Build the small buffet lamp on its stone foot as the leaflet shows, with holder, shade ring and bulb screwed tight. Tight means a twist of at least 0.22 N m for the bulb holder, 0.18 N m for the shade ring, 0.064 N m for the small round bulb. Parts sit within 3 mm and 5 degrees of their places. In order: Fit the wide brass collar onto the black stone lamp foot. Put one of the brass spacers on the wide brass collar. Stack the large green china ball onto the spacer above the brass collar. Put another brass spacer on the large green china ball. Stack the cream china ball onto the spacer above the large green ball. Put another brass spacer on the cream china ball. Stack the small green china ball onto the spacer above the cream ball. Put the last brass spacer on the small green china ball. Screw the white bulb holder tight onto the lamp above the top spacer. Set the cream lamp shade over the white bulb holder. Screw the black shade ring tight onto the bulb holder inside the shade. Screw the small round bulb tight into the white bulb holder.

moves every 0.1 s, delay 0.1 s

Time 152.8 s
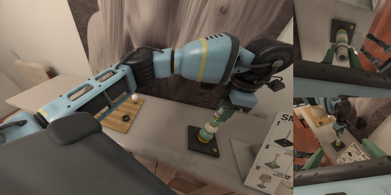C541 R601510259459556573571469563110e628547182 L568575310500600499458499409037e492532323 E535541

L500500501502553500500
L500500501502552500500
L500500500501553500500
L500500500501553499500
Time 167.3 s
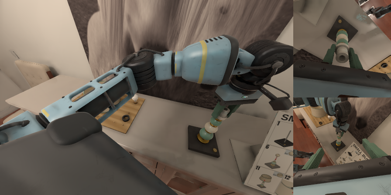C541 R601510259459556573571469563110e628547182 L568576310499600499400499500037e493534322 E535541

L501500500500552499500
L501500500500551500500
L501500500500551500500
L501500500500551500500
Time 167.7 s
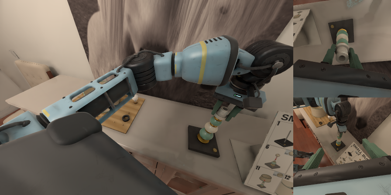C541 R601510259459556573571469563110e628547182 L568576310500600500428500570037e493535322 E535541

L501500500500552500500
L501500500500548500500
L501500500500530500500
L501500500500511500500
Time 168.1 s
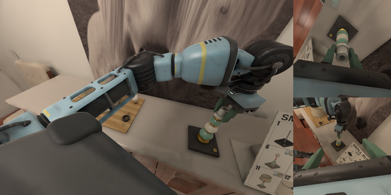C541 R601510259459556573571469563110e628547182 L568576310500600500495500600037e494535322 E535541

hold
hold
L501500500500499500510
L501500500500495500509
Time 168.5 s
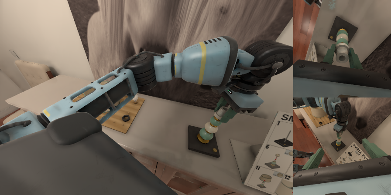C541 R601510259459556573571469563110e628547182 L568576310500600499506501600037e494535322 E535541

L500500500500476500500
L500500500500456500500
L500500501500447500500
L500500500500445500500
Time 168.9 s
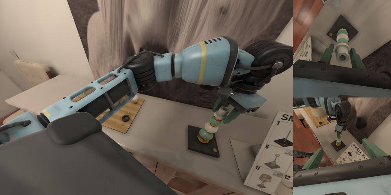C541 R601510259459556573571469563110e628547182 L568576310500600500472500596046e493535322 E535541

L500500500500445500500
L499500500500445500500
L499500500500445500500
L500500500500445499500
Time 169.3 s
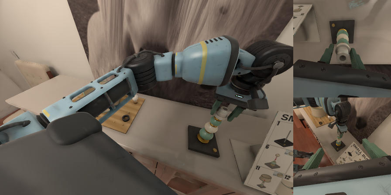C541 R601510259459556573571469563110e628547182 L568576310500600500410500544046e493535322 E535541

L500500500499445499500e498496501
L500500500499445500500
L500500500499445500500
L500500500500444500500
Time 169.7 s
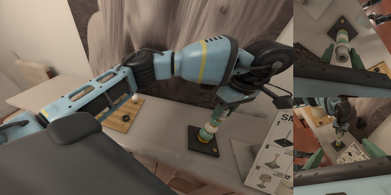C541 R601510259459556573571469563110e628547182 L568576310500600500407500464046e493533322 E535541

L500500500500445500500
L500500500500445500500
L500500500500445500500
L500499500500445500500
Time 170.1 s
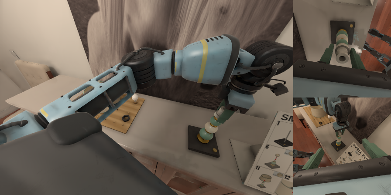C541 R601510259459556573571469563110e628547182 L568576310500600500463500407046e493533322 E535541

L500500500500445499500
L500500500500445499500
L500500500499445500500
L500500500499445500500
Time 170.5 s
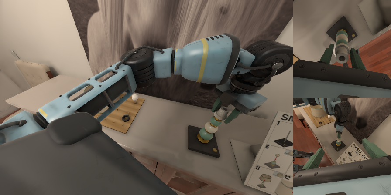C541 R601510259459556573571469563110e628547182 L568576310500600500544500410046e493532322 E535541

L500500500500445500500
L500500500500445500500
L500500500500444500500
L500500500500445500500
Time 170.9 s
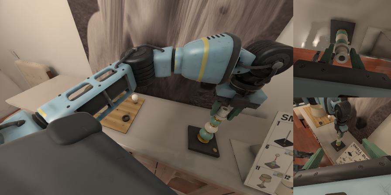C541 R601510259459556573571469563110e628547182 L568576310500600500596500472046e492530322 E535541

L500500500499445500500
L500500500499449500500
L500500500500468500500
hold
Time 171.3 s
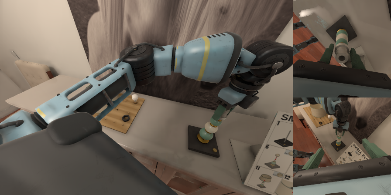C541 R601510259459556573571469563110e628547182 L568576310500600500587501550046e492529322 E535541

hold
hold
L500500500500500500486
L500500500500504500500
L500500500500523500500
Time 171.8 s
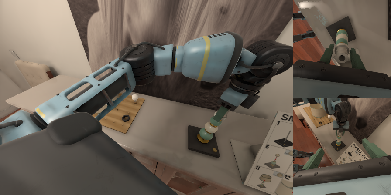C541 R601510259459556573571469563110e628547182 L568576310500600500581500558045e492529322 E535541

L500500500500544500500
L500500500500553500500
L500500500500555500492
L500500500501555500500
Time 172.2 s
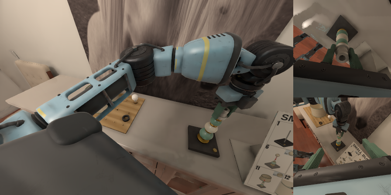C541 R601510259459556573571469563110e628547182 L568576310500600500600500508037e492530322 E535541

L501500500501555500500
L501500500500555500500
L501500500500555500500
L501500500500555500500
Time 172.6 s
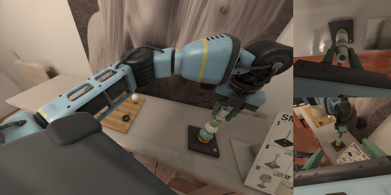C541 R601510259460556573571469563110e629547182 L568576310500600500573500432037e493532322 E535541

L501500500501555500500
L501500500501555500500
L501500500501556500500
L501500500501556500500
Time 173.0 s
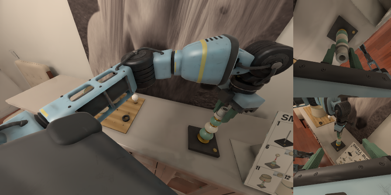C541 R601510259459556573571469563110e628547182 L568576310500600499500499400037e493533323 E535541

L501500500501556500500
L501500500501555500500
L501500500501555500500
L501500500501555499500
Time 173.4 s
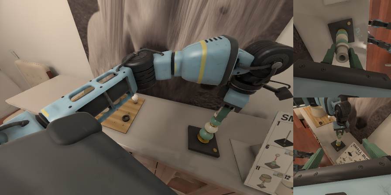C541 R601510259459556573571469563110e628547182 L568576310499600499426499433037e493534322 E535541

L501500499500555499500
L501500499500556500500
L501500499500556500500
L501500499500556500500
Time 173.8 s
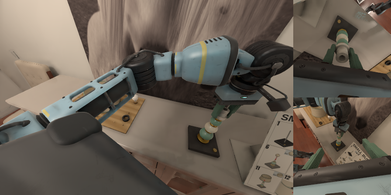C541 R601510259459556573571469563110e628547182 L568576310499600500400499508037e493535322 E535541

L501500499500555500500
L501500500500555500500
L501500500501555500500
L501500500501555500500
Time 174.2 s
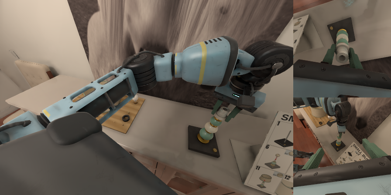C541 R601510259459556573571469563110e628547182 L568576310499600500439500579037e494535322 E535541

L501500500500552500500
L500500500500532500500
L500500500500511500500
hold
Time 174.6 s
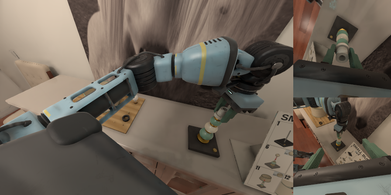C541 R601510259459556573571469563110e628547182 L568576310500600500503500600037e494536322 E535541

hold
L501500500500500500510
L501500500500496500509
L500500500500477500500
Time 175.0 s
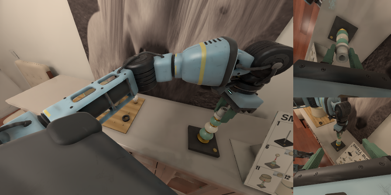C541 R601510259459556573571469563110e628547182 L568576310500600500504500600045e494536322 E535541

L500500500500457500500
L500500500500448500500
L500500500500446500500
L500500500500446500500
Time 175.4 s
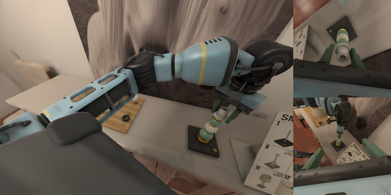C541 R601510259459556573571469563110e628547182 L568576310500600500445500583046e494535322 E535541

L500500500500446499500
L500500500500445499500e498495501
L499500500500445500500
L500500500499445500500
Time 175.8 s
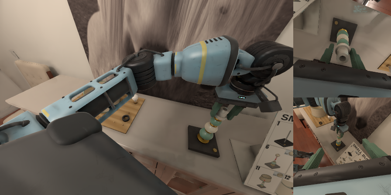C541 R601510259459556573571469563110e628547182 L568576310500600500401500517046e493534322 E535541

L500500500499445500500
L500500500500446500500
L500500500500446500500
L500500500500445499500
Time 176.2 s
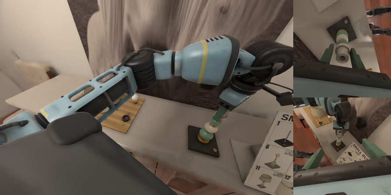C541 R601510259459556573571469563110e628547182 L568576310500600500421500439046e493533322 E535541

L500500500500446499500
L500500500499446500500
L500500500499445500500
L500500500500445500500
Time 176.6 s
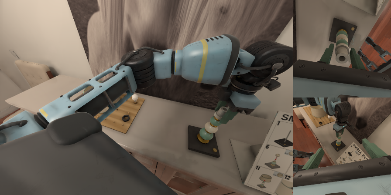C541 R601510259459556573571469563110e628547182 L568576310500600500490500400046e493532322 E535541

L500500500500446500500
L500500500500445500500
L500500500500445500500
L500500500500446500500
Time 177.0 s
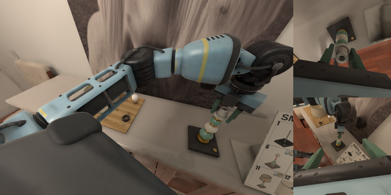C541 R601510259459556573571469563110e628547182 L568576310500600500566500425046e493531322 E535541

L500500500499446499500
L500500500500445499500
L500500500500445500500
L500499499499445500500
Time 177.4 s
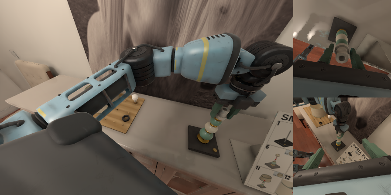C541 R601510259459556573571469563110e628547182 L568576310500600500600500496046e492530322 E535541

L500500500499449500500
L500500500500468500500
hold
L500500500
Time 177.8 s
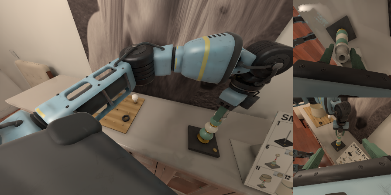C541 R601510259459556573571469563110e628547182 L568576310500600500585500553046e492529322 E535541

hold
L500500500500500500485
hold
L499500501500504500500
L500500501500522500500
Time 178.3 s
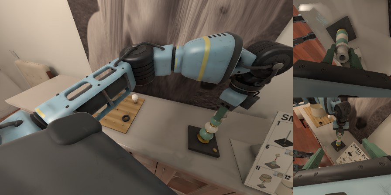C541 R601510259459556573571469563110e628547182 L568576310500600500585500553037e492529322 E535541

L500500501500541500500
L500500501500551500500
L500500501500553500490
L500500501501552500500
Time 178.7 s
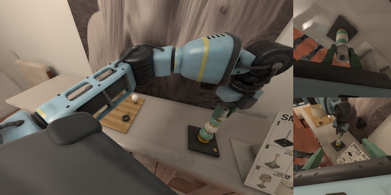C541 R601510259459556573571469563110e628547182 L568576310500600500600500504037e492530322 E535541

L500500501501552500500
L501500501501553500500
L501500501501553500500
L501500501501552500500
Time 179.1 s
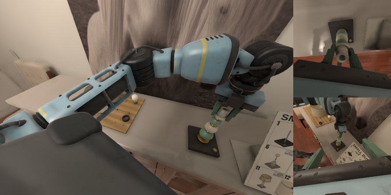C541 R601510259459556573571469563110e628547182 L568576310500600499573500432037e492532323 E535541

L501500501501552500500
L501500501501553500500
L501500501501552500500
L501500501501552500500
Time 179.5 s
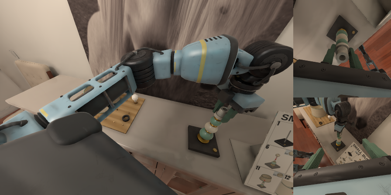C541 R601510259459556573571469563110e628547182 L568576310500600499504499400037e493533323 E535541

L501500500501553499500
L501500500501553499500
L501500500501553499500
L501500500501553499500
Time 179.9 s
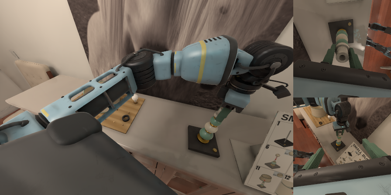C541 R601510259459556573571469563110e628547182 L568576310499600499432499426037e493534323 E535541

L501500500501553499500
L501500500501553499500
L501500500501552499500
L500500500501552499500
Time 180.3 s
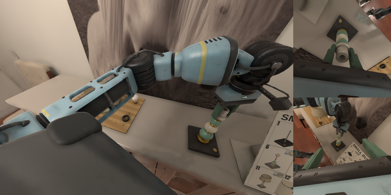C541 R601510259459556573571469563110e628547182 L568576310499600500400499497037e493535322 E535541

L500500500500552499500
L500500500500553500500
L500500500500551500500
L500500500500542500500
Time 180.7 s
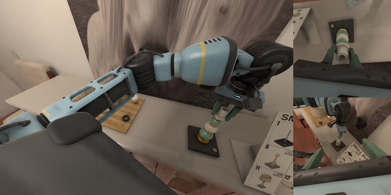C541 R601510259459556573571469563110e628547182 L568576310500600500427500568037e493535323 E535541

L500500500500531500500
L499500500500523500500
L499500500500517500500
hold
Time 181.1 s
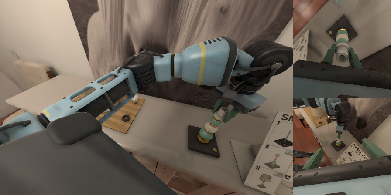C541 R601510259459556573571469563110e628547182 L568576310500600500468500595037e493536323 E535541

L499500500500504500500
hold
hold
L499500500500501500515
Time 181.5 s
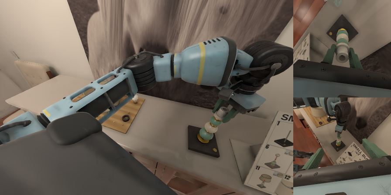C541 R601510259459556573571469563110e628547182 L568576310500600500475500597037e493536323 E535541

hold
hold
hold
L501500500
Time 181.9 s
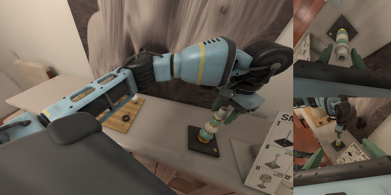C541 R601510259459556573571469563110e628547182 L568576310500600500476500597052e493536323 E535541

hold
hold
hold
L500487500
L500473500
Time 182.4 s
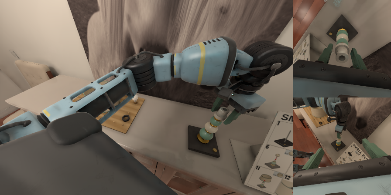C541 R601510259459556573571469563110e628547182 L568576310500600500476500597052e493536323 E535541

L499459500500499500500e501468492
L497451501500497500500e498460490
L492446504501491498500e490459493
L485452508501484497500e483465499
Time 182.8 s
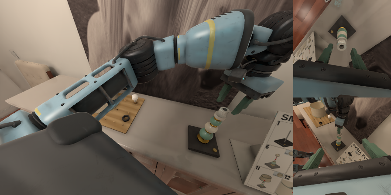C541 R601510259459556573571469563110e628547182 L568560310500600500474500597052e493524320 E535541

L478466514501475495500e472476510
L473481518501468493500e464487518
L471493520501466492500
L470499521501466492500
